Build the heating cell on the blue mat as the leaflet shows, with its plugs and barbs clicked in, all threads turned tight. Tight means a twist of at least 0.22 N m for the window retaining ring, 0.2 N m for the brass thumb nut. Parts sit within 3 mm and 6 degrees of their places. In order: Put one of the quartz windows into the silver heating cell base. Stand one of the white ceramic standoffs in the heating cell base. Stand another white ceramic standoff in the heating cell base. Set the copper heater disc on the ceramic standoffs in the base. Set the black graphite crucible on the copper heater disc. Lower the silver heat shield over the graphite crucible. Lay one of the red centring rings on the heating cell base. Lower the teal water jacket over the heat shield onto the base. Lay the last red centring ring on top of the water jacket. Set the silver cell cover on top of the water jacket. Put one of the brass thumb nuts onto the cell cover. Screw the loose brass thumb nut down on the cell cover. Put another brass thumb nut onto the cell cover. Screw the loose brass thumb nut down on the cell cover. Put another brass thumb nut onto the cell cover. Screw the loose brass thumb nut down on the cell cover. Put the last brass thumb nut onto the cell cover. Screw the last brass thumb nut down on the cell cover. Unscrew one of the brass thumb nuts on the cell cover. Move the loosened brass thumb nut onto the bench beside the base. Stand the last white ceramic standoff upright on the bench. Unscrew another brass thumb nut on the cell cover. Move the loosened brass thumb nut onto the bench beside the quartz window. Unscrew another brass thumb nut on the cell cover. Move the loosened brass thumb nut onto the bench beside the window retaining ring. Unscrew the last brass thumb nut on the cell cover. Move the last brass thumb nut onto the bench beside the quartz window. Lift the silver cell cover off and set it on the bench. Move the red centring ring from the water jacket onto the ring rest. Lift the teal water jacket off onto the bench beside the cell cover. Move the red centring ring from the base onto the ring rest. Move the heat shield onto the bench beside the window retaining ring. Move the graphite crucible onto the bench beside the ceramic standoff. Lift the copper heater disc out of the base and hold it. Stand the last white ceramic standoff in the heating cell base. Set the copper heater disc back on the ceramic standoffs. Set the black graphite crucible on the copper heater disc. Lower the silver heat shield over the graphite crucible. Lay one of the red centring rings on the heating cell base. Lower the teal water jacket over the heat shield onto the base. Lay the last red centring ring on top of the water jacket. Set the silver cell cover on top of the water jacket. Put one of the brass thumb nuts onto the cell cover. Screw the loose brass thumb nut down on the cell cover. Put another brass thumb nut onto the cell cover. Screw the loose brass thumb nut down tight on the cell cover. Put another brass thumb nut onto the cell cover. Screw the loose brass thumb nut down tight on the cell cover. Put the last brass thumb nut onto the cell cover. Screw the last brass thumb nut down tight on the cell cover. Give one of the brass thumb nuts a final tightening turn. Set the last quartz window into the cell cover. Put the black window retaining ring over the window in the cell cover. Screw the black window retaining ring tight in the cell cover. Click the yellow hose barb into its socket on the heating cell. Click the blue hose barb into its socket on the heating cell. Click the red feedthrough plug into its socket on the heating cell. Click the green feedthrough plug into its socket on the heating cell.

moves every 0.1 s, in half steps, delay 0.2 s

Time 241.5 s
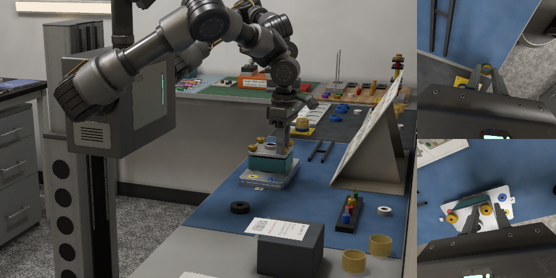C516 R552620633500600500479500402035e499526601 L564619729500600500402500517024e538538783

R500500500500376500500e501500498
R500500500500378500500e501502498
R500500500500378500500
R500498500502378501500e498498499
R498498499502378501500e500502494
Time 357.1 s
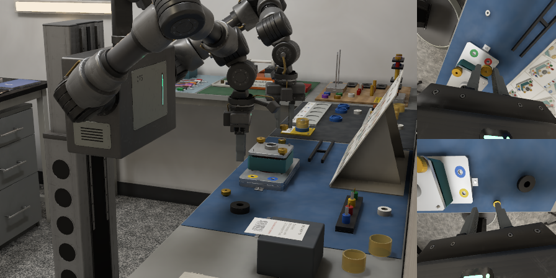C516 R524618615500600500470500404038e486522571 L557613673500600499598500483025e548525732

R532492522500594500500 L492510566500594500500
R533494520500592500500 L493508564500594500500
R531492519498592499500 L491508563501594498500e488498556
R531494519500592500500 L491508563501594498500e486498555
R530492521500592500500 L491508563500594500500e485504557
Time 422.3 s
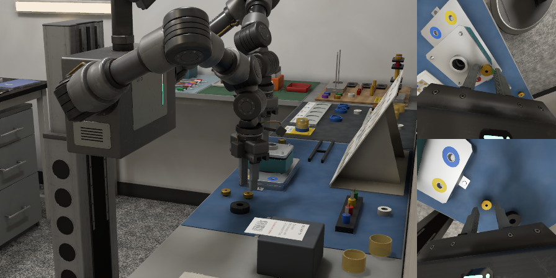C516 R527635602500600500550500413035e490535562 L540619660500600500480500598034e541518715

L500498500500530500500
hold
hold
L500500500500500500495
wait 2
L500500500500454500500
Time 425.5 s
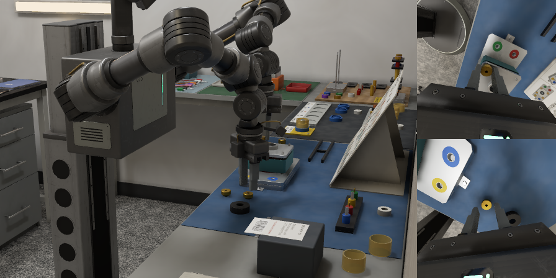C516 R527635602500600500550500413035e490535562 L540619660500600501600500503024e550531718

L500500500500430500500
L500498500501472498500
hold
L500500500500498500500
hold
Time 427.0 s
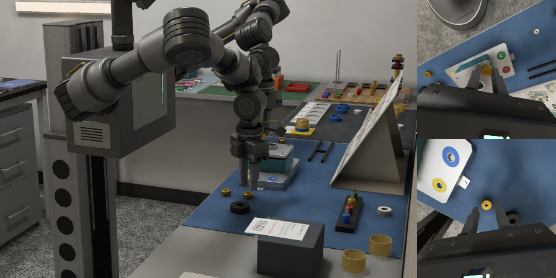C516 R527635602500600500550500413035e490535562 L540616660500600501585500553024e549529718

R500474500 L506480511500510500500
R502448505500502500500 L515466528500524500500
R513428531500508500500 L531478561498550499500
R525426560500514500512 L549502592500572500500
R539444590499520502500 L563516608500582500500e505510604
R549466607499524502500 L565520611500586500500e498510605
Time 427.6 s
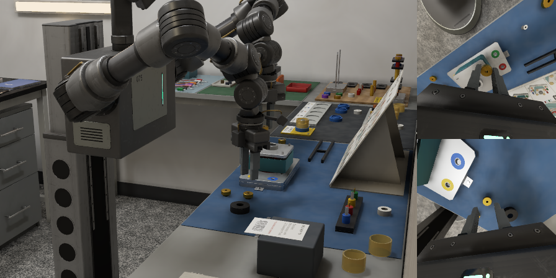C516 R529623606500600501546501411035e489527568 L544612668500600500596500529024e550527731

R550478614498526499500 L563520610501588498500
R547478610498524499500 L560520607501590498500
R542480602500522500500 L559528604501590498500
R538484587500520500500 L554542596500584500500e493532575
R528494563501514498500 L539566568502562501500
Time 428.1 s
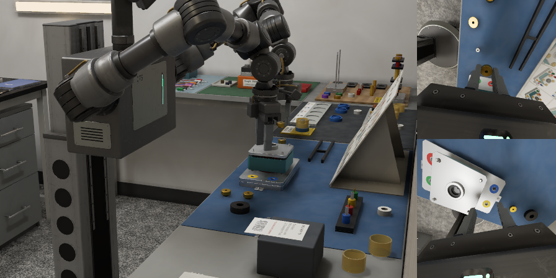C516 R541615634499600499526500404047e499527594 L561618697500600499588500453024e549533758

R517500537501508498500 L521582533501534498500
R507506514 L506572507501514498500
R501508503 L501548498
L498528499
L498516499
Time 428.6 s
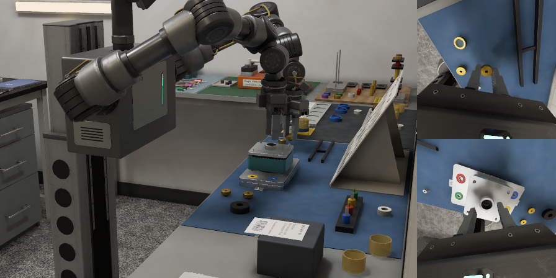C516 R546614646500600500517500402047e502529604 L568635709500600500564500423024e552544764

R500500500
hold
hold
hold
hold
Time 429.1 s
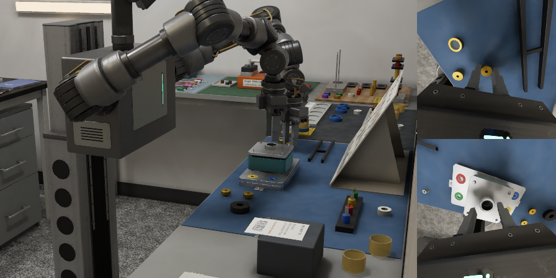C516 R546615646500600500518500402047e502529604 L568638709500600500564500423024e552545764

R498514499 L499508502
R497528497 L499516502
R499530497 L500516500
R500524500 L500510500
R500514500
R500508500
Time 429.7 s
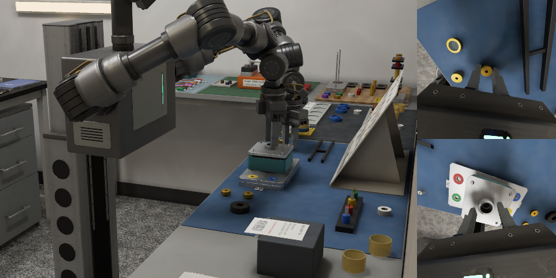C516 R546620646500600500518500402047e504532603 L568641710500600500564500423024e553547763

R500504500
hold
hold
R500500500500500500484 L500504500500500500510
hold
hold
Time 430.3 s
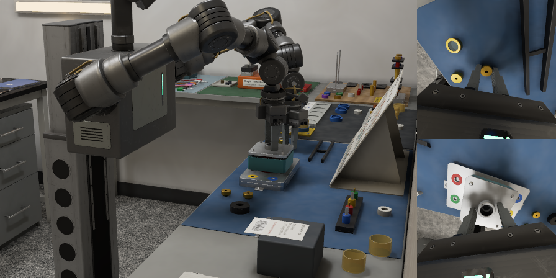C516 R546621646500600500518500402047e504533603 L568641710500600500564500423024e553547763

hold
hold
L498498499
L498496499
R500500500500500500490 L500484500
L500472500
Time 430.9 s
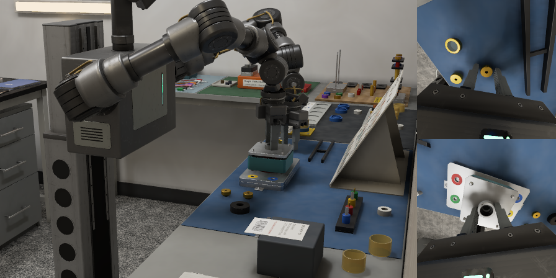C516 R546621646500600500518500402037e504533603 L568641709500600500564500423034e553547763

L500468500e490476502
L500474500
L500484500
hold
hold
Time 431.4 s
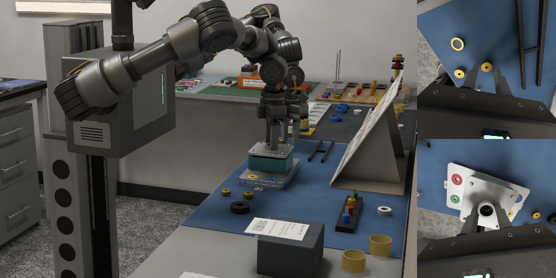C516 R546621646500600500518500402037e504533603 L568635709500600500564500423034e551543764

hold
R500498500
R500494500
R500490500
R498486499
R498486499
R500486500
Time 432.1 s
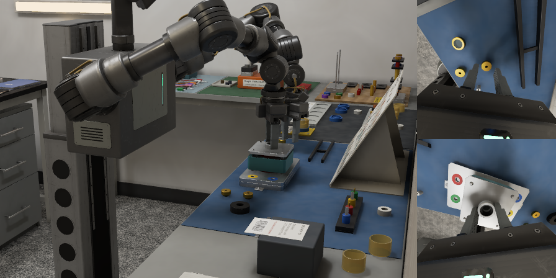C516 R546620646500600500518500402037e504532603 L568635710500600500564500423034e551543764

R500486500
R500486500
R500488500
R500488500
R498490499
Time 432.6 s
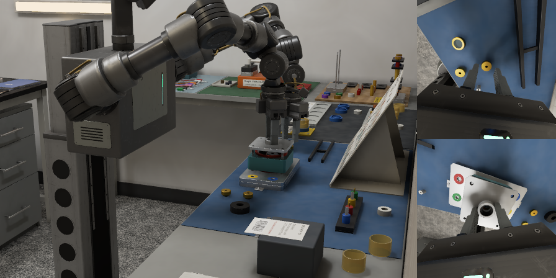C516 R546617646500600500518500402037e503530603 L568635710500600500564500423034e551543764

hold
hold
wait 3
R500482485500510500500 L498472499
R500468463500520500500 L497444492500504500500
R503478425500538500500e484488444 L486428460500518500500
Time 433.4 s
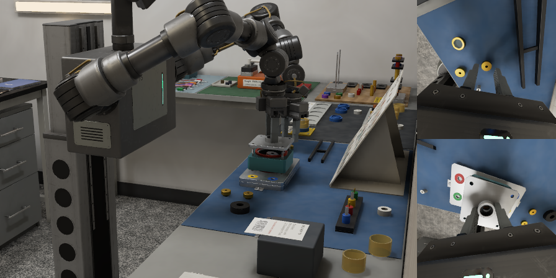C516 R546616646500600500517500401037e502529602 L568634710500600500564500423034e551542764

R502498390500554500500e484502418 L473430424500532500540
R504510370502564501500e484514403 L463450392501542498540
R506514364500568500500e480518403 L456472376502548501540
R505512368500568500500e478518413 L455484373502550501540
R505510372498566499500e472510426 L456486376500548500540
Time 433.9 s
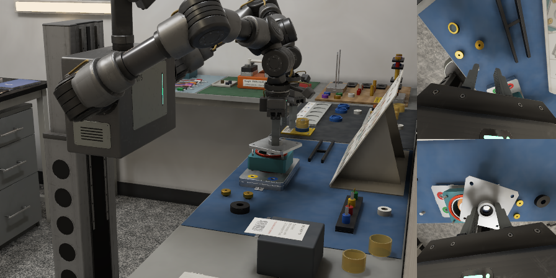C516 R547614621500600501473501404037e498530582 L562619692501600500543500410046e550530747

R503510372498566499500e470504436 L453486377498548499534
R503512372500566500500e473510439 L454486375497548501500
R505520372500566500500e480526440 L457490383499546502500
R506534381500564500500e484538444 L463496396500540500500
R504562417498546499500e498548458 L475510429498526499500
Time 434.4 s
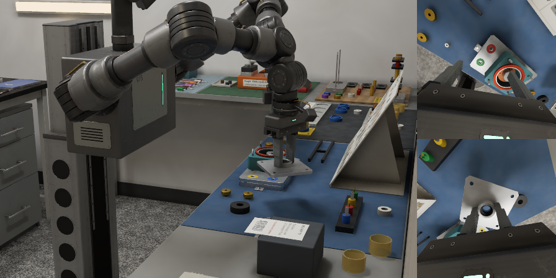C516 R548617587500600501422500437037e491534563 L550615659500600500500500400101e547526716

R502580460498524499500e509552473 L489522465498514499500
R502572490497510501500 L498524490
R501548503 L500516500
R498528504e504526491 L499506502
R497514501
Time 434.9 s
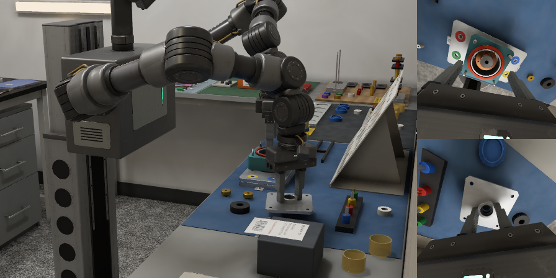C516 R549634571499600500407499463037e492546557 L546619646500600500482500402101e546528705

hold
hold
hold
hold
hold
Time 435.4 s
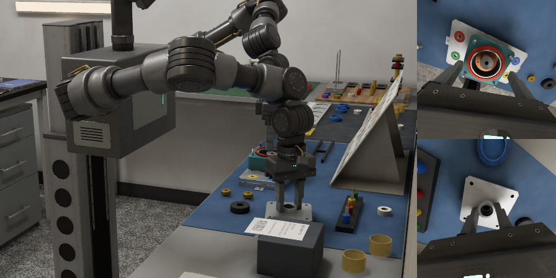C516 R549637572500600500407500462037e493548556 L546619646500600500482500402101e546528705

hold
R499496502
hold
hold
hold
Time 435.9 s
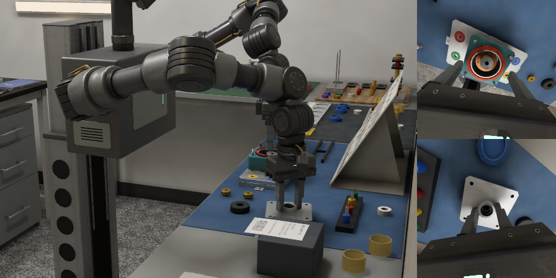C516 R549637572500600500407500462037e493548556 L546619646500600500482500402101e546528705

R500506500 L499516502
R500514500 L501532503
R503516499 L501530503
R503510499 L500518500
hold
hold
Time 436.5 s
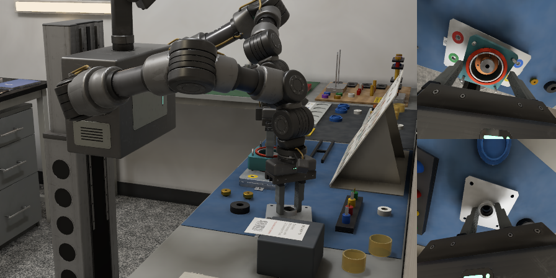C516 R549640572500600500407500462037e493550556 L546624646500600500482500402101e548532704

hold
R499502502501500498510 L502500501499500502486
hold
hold
hold
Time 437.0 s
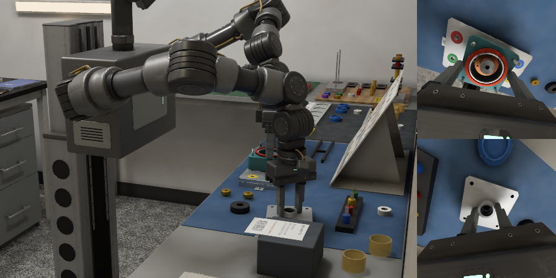C516 R549640572500600500407500462037e493550556 L546625646500600500482500402097e548532705

hold
hold
R500492500 L500494500500500500497
R500478500 L500486500
R498468499 L498482499
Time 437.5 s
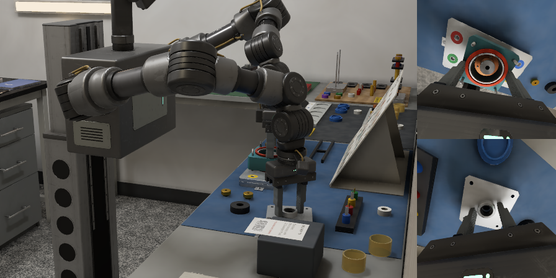C516 R549640572500600500407500462047e493550555 L546625646499600500482500402090e548532705

R498468499 L497486501
R498478499
R500490500 L502498501
hold
L500498500
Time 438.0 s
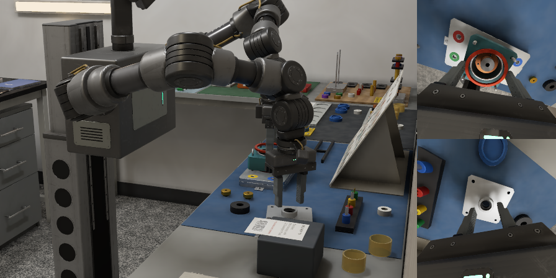C516 R549634572501600500407501462047e492547556 L546622647499600500482500402090e547531705

hold
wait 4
R500500500
R502500501
hold
hold
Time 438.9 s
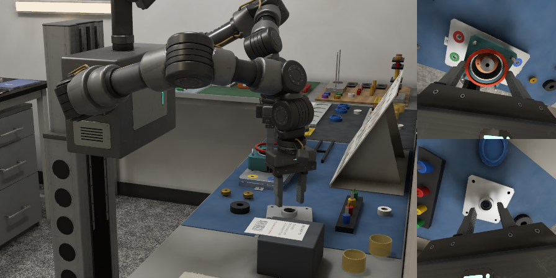C516 R549634572500600500407501462047e492547556 L546622646499600500482500402090e547530705

hold
R499474502 L503474503e487478505
R498448510500498500500 L510454513501496498500
R493432543500484500500 L531458545501484498500
R491434580499466502480 L556478579500472500500
R491452611499456502500e512456550 L575496600499464502500
